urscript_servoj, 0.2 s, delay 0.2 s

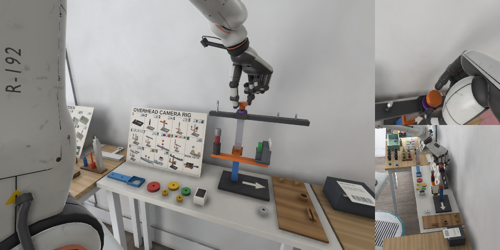R joints -5 4 96 -30 49 19, 686 36 369, 7 4 -100, 96 -29 6, 30, tips 21 31 176, 22 102 178, 9 62 106, -14 57 94, -30 55 84. Torso joints 472. Camera 74 -211 481, 72 62 -31, 65 -76 1
servoj([-0.0899, 0.0697, 1.6726, -0.5235, 0.8617, 0.3289])
rq_move(199)
set_thumb([0.021, 0.031, 0.176])
set_index([0.022, 0.102, 0.178])
set_middle([0.009, 0.062, 0.106])
set_ring([-0.014, 0.057, 0.094])
set_little([-0.030, 0.055, 0.084])
set_torso([0.472])

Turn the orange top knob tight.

servoj([-0.0233, 0.0976, 1.6273, -0.2459, 0.8636, -0.1734])
set_thumb([0.021, 0.032, 0.177])
set_middle([0.009, 0.062, 0.105])
set_little([-0.030, 0.056, 0.084])
